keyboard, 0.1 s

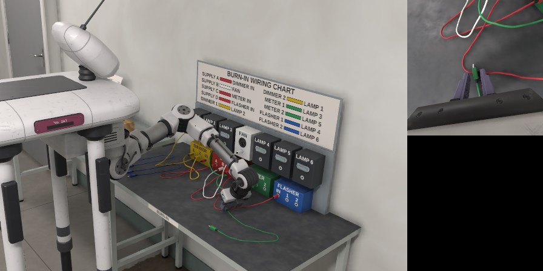R 125 897 1592, -27 81 52, 89 0 46, 24. Camera 922, 1 35 94, 100 -4 0

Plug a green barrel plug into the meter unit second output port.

> x24
